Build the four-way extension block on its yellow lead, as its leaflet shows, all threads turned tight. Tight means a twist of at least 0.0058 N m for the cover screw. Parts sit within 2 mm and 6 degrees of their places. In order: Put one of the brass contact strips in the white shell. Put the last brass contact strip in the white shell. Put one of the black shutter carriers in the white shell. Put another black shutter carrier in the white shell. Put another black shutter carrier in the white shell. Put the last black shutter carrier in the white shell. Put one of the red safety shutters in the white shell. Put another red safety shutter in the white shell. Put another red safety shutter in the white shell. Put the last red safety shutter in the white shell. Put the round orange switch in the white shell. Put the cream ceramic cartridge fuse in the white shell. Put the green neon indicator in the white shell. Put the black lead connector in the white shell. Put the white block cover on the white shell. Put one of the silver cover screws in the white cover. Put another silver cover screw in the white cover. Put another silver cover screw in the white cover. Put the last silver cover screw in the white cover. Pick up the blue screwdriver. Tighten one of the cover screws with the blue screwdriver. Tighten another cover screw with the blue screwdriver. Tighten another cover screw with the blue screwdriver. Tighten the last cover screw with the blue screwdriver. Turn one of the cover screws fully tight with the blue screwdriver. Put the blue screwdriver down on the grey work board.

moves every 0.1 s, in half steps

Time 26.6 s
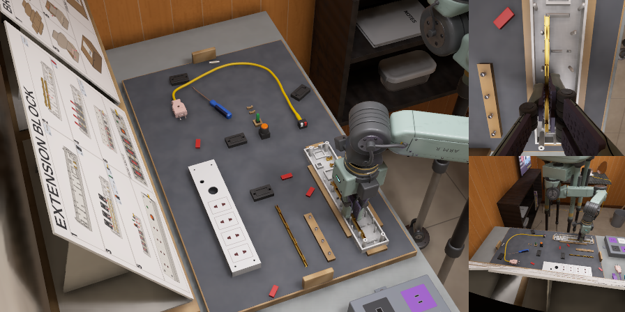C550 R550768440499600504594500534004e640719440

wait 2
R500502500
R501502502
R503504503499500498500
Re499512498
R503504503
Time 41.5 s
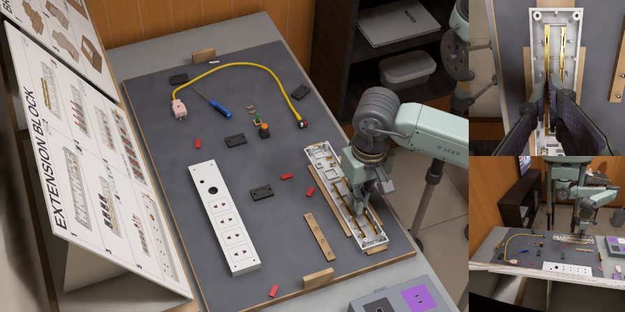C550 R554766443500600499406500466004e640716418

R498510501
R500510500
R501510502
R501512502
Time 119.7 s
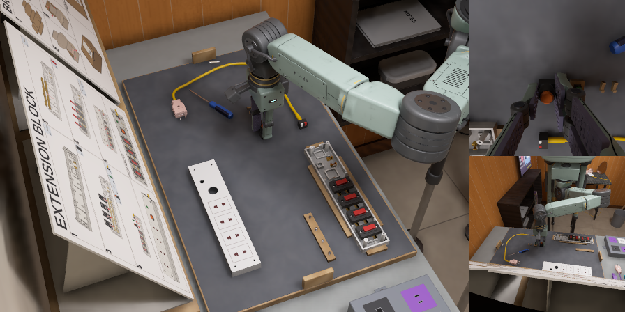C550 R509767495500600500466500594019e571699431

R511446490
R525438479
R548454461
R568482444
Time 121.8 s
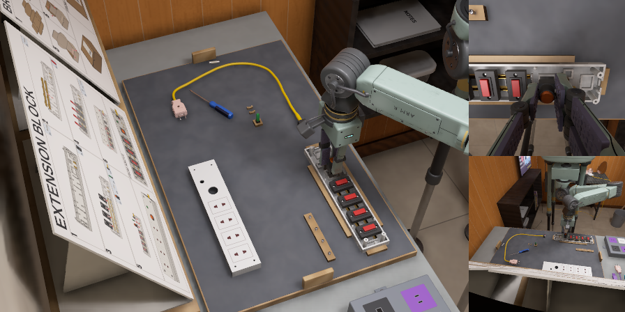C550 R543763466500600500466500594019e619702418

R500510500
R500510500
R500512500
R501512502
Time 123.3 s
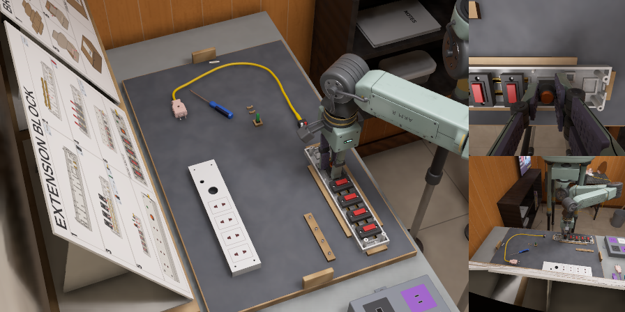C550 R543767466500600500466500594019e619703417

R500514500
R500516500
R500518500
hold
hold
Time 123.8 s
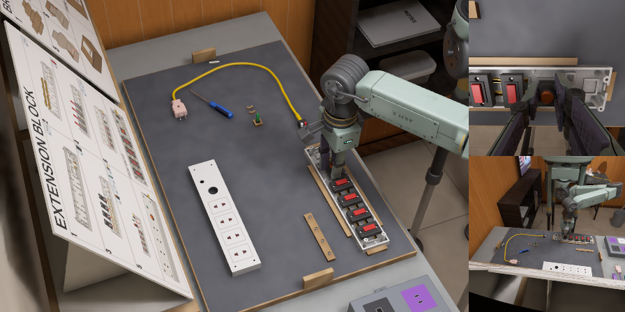C550 R543767466500600499466500594019e619703417

R500508500
R500502500500500500510
R500500500500500500506
hold
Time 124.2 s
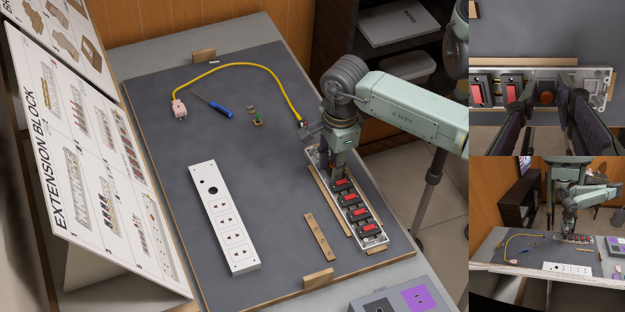C550 R543767466500600500466500594025e619703417

hold
hold
hold
R500482500
R497462503500504500500
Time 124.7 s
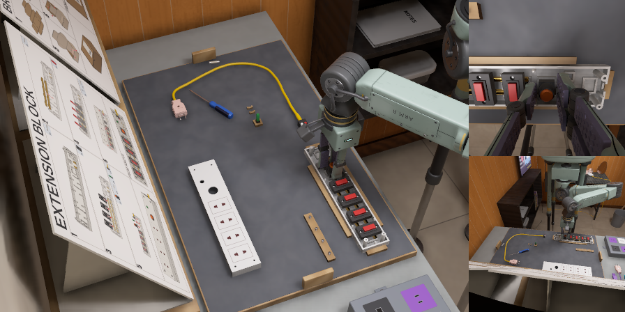C550 R543765466500600499466500594025e619703417

R484448522500522500500
R471448547500546500500
R454468572500570500500
R443488588499586498500
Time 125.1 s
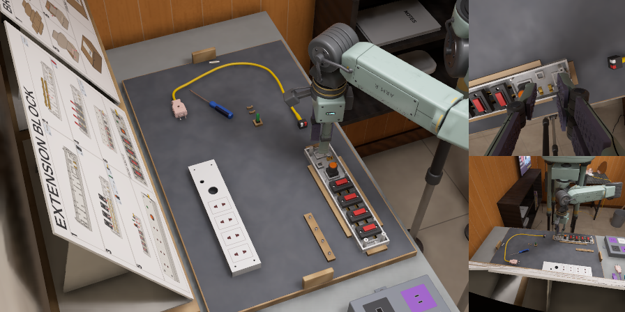C550 R536756478500600499503501600025e608699419

R439500596500594500500
R438502599500596500500
R440502598500596500500
R438502599502596499496
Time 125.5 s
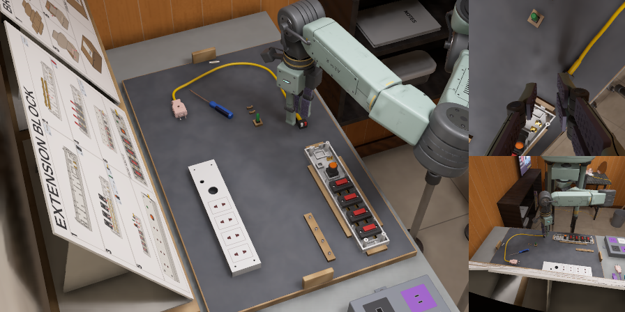C550 R524756498500600499566500575025e581701425

R438502599503596501500
R438502599503596501494
R440502593501594502500
R439500596501594502500e407524575
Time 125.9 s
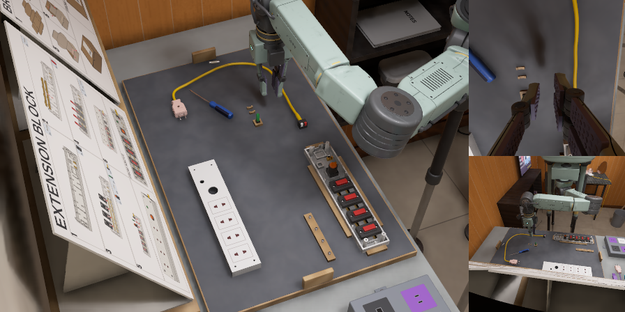C550 R511757518500600500599500516018e558705439

R441500595501594502500
R439502596501596502500
R439502596501596502500
R440502593500592500500
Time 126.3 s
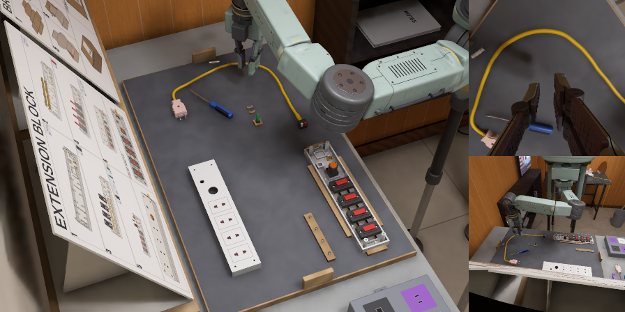C550 R498757539500600500586500449018e541709457

R439500596500594500500
R440504592501592502500
R449520576503576501500
R462540557503556501500
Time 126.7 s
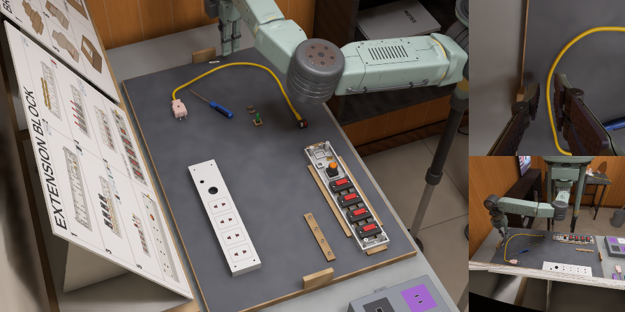C550 R487760557501600500543499410018e531711477

R480548528501530502500
R492542509501512504500
R499524498
hold
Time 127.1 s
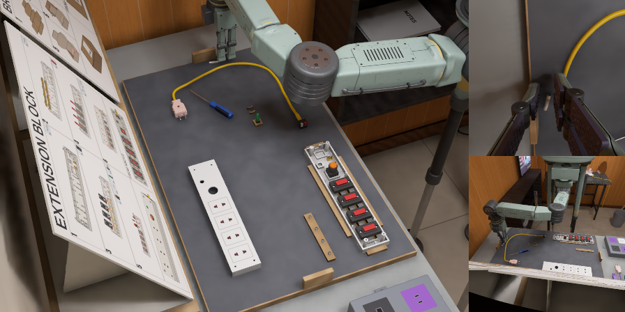C550 R486767559500600500534500406018e529715480

R499500498
hold
hold
R497506499500502500500
R495512497500506500495
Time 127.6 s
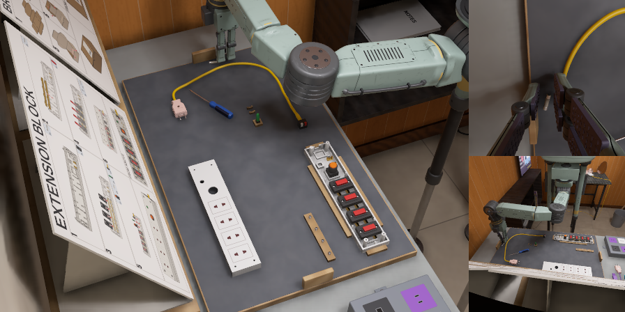C550 R485767559500600500533500406018e529715480

R495518497500506500500
R497520497500508500500
R496514495500516500500
R494508494500528500500
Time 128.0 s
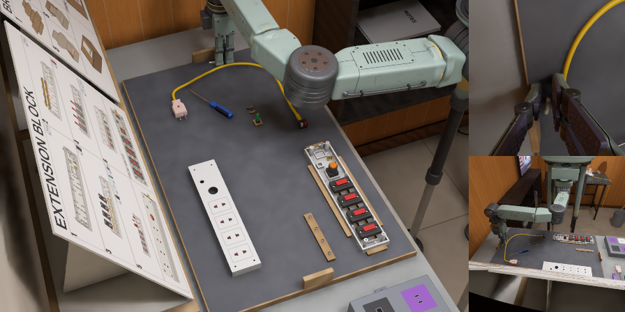C550 R485770558500600500524500403012e529717480

R491504492500530500500
R491504492500524500500
R494504494500516500500
hold
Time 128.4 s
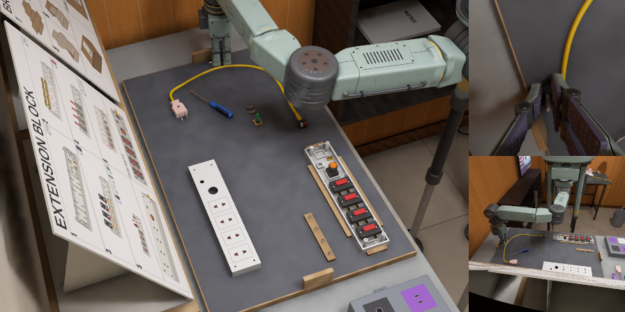C550 R484770557501600501509501400012e529717480

hold
R497504499499500503494
hold
hold
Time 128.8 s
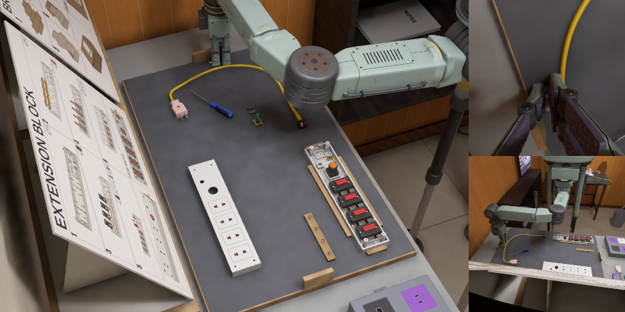C550 R483771557500600500509500400006e529717480

R499502498500500500500
hold
hold
R500500500500500500497
hold
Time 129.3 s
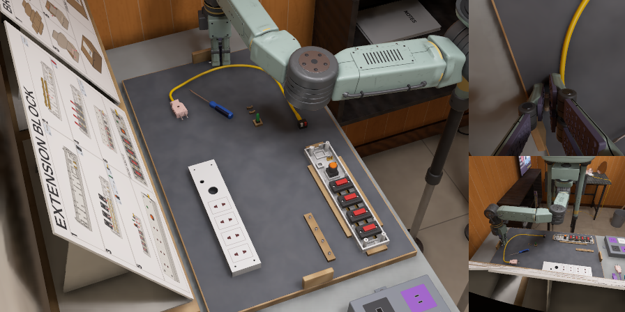C550 R483771557500600500509500400005e530717479

hold
hold
hold
R508500504500494500500
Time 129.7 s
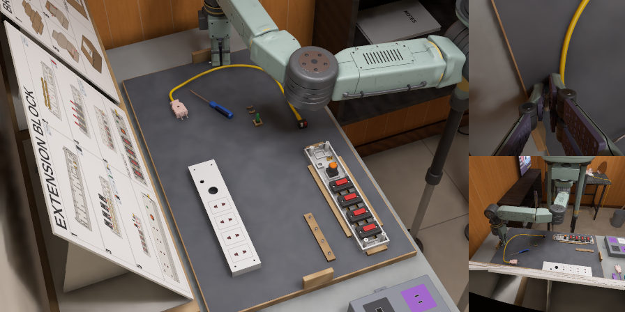C550 R483771557500600500509500400005e530717479

R517500507500488500500
R522498510500482500500
R521498512500480500500
R519500513500482500500
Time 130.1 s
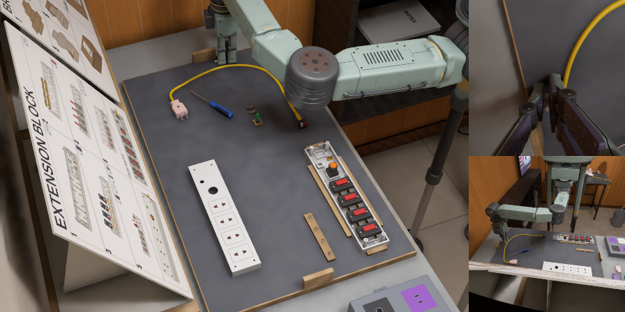C550 R487770559500600500520500402005e530717479

R518502511500484500506
R511502507500490500500
hold
hold
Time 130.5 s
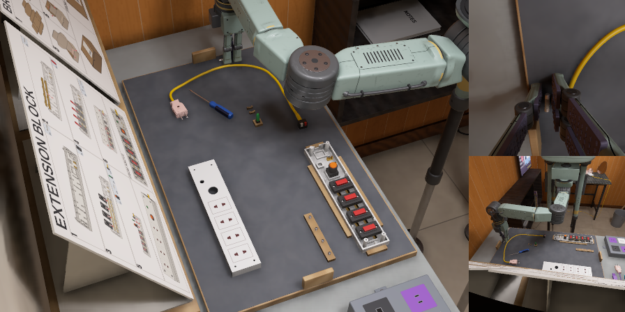C550 R490771560499600500528500404012e530717479

hold
hold
R493500498
R485500494500502500500
R483500493500504500500
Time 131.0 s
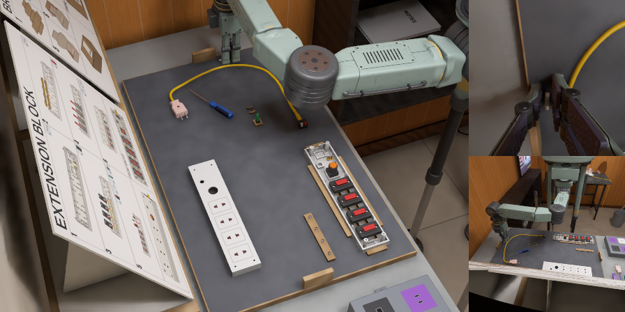C550 R488771560500600500527500404012e529717480

R483500493500506500500
R482500496500506500500
R484502497
R491502499
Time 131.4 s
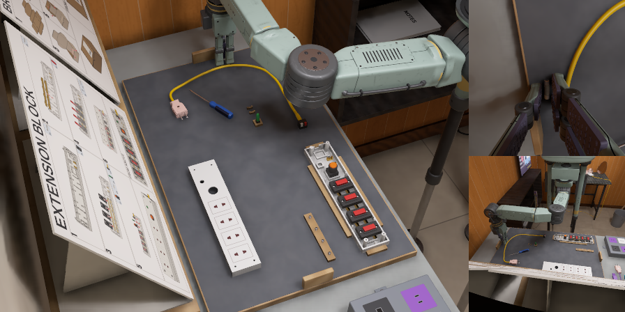C550 R485771559500600500524500403012e529717480

hold
hold
R497502499500500500495
hold
hold
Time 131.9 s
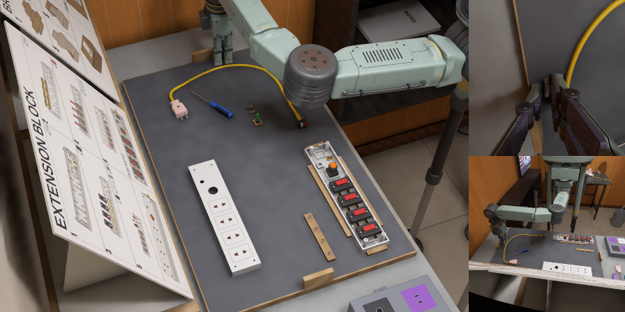C550 R484771559500600500524500403008e529717480

hold
R500500500500500500497
hold
hold
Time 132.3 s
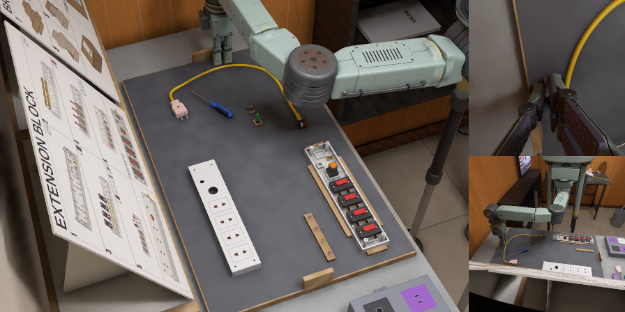C550 R484771559500600500524500403005e529717480

R501482502
R502462499500498500500
R508438491501484502500
R516430478501464502500e510474478
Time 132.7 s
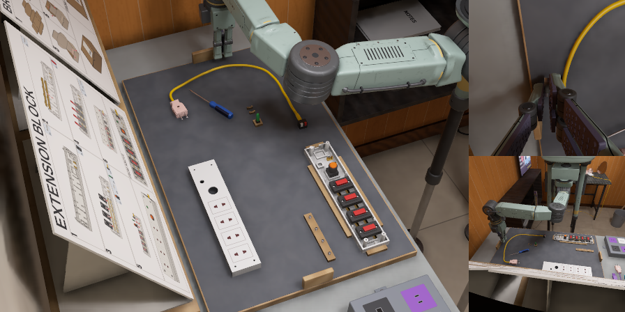C550 R485764558500600500528500404005e530713480

R527446461503436501500e517478456
R537478448503414501500
R541496440503402501500
R541500440503398501500
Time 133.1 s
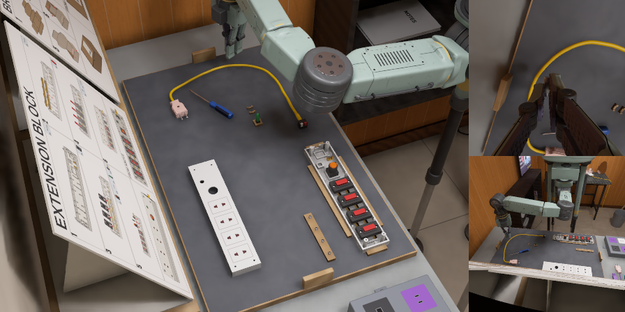C550 R492757548497600501574503433005e535710468

R541500440503398501500
R542500442501400502500
R541500440501400502500
R541500440501400502500
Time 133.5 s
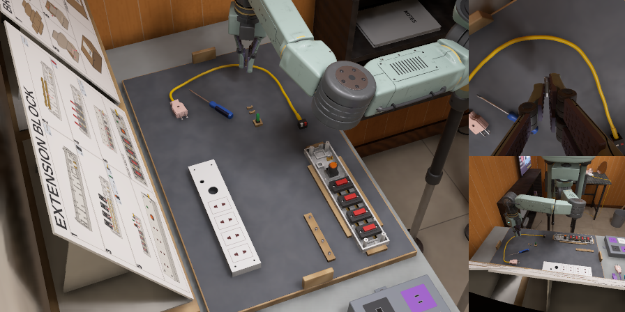C550 R500757536495600500600505499005e543706455

R543500439499398503500
R544500441499400503500e542482456
R541500440499400503500e544480460
R541500438498398501500
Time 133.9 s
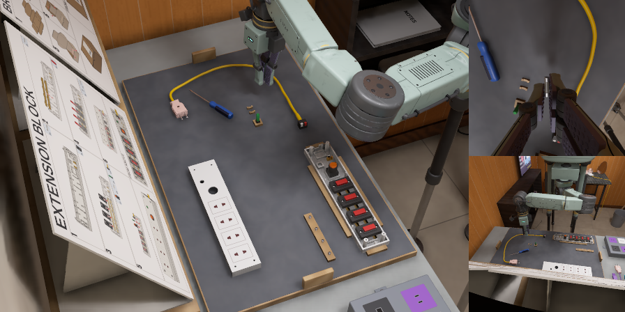C550 R509757523494600495574508566005e552702445

R541500440496400501500
R543500439496398501500
R544500441496398499500
R544500441497400499500
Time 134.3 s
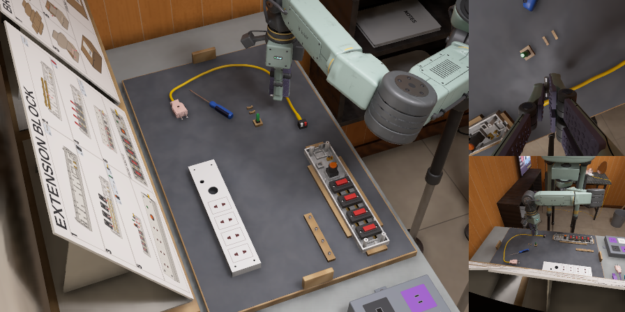C550 R518757511498600490512510599005e563695438

R543500439496398499500
R541500440495400497500e553496468
R544500441497400497500e553514463
R542500442497400497500e562506465
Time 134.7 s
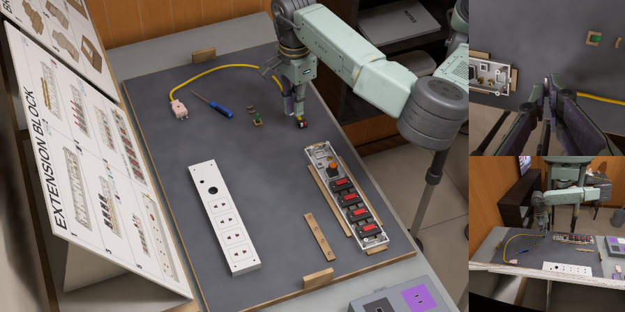C550 R527757498507599490444512582005e575693431

R544500441497398497500
R544500441499400496500e575498471
R542500442499400496500e577516466
R542502442499400496500e584510472
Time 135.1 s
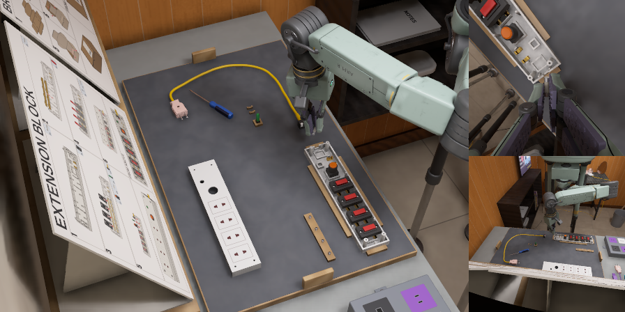C550 R536757486514599497404515523005e591693424

R539510447498408494500e586496480
R535520453501418496500
R522532470501446497500
R510538486499476498500
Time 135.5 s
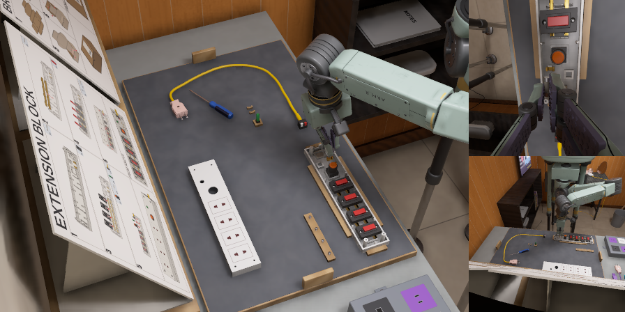C550 R543761476516599506407517468005e607693421

R502526499
hold
hold
hold
R498502501
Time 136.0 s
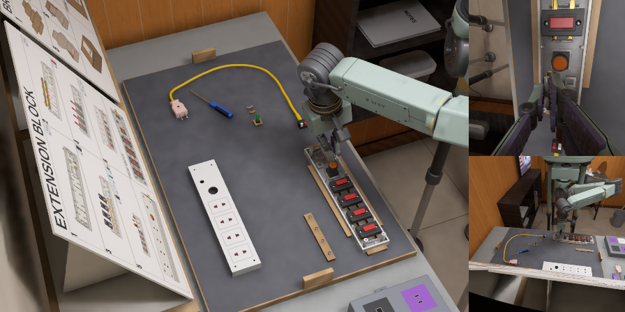C550 R543764476517598506408518466005e606694420

R500506500
R500510500
R500510500
R498510501
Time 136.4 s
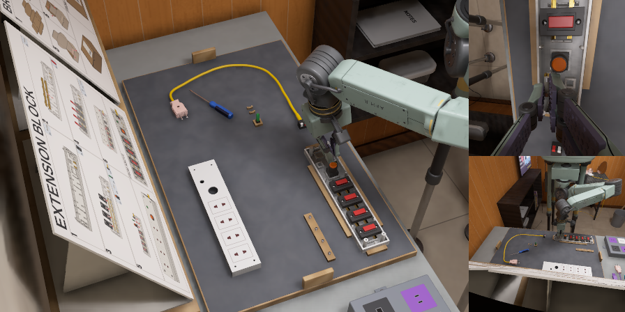C550 R543766476517598506408518466005e606695420

R498510501
R500510500
R500510500
R500510500
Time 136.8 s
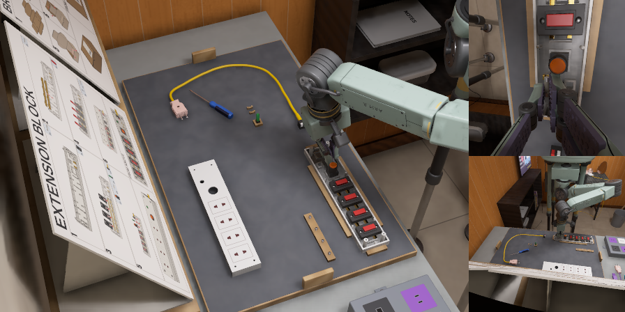C550 R543768476517598506408518466005e606695420

R500510500
R500510500
R500500500
hold
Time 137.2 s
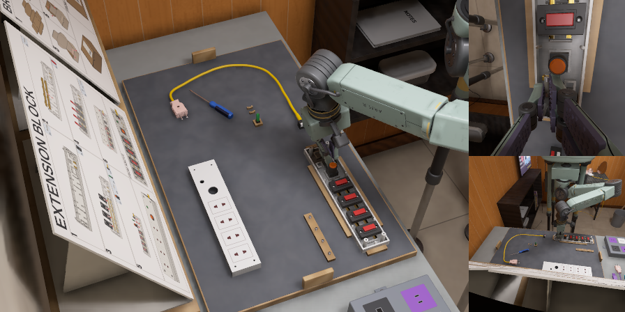C550 R543768476517598506408518466005e605695420

hold
hold
hold
hold
R502500499500500500506
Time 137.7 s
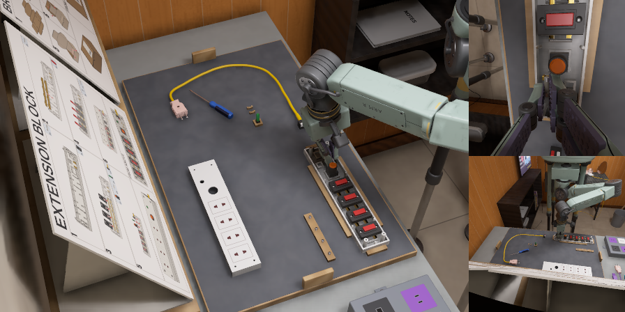C550 R543768476516598506408518466005e605695420

hold
hold
R500502500
R500498500
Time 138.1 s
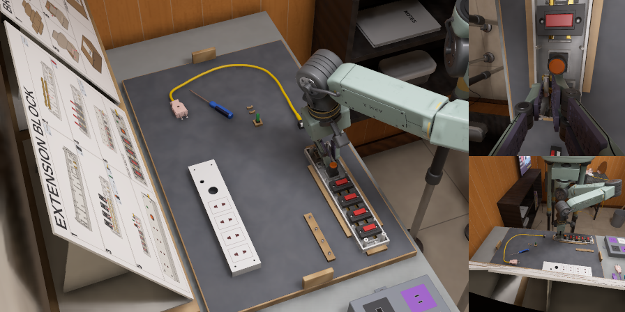C550 R543768476516598506408518466012e606695420

R500488500
R497484499498500507500
R494488496493500517500
R492498494491500524500
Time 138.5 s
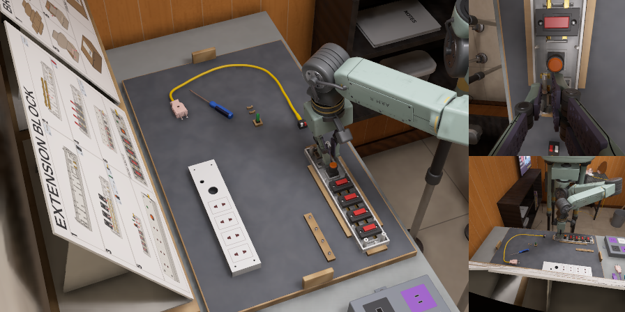C550 R542766475509600503407509466012e608694420

R492504496492500521500
R495508497494500515500
R497512499
R500514500
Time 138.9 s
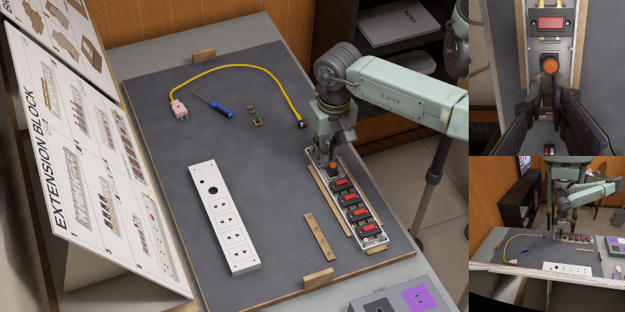C550 R541767475500600500406500466012e612693420

R500516500
R500516500
hold
hold
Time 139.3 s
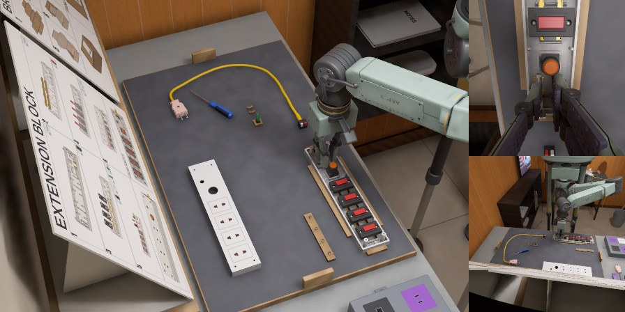C550 R541768475500600500406500465012e612693420

R500496500
R496476501500504500500
R485448511501518502500
R470434525501536502500
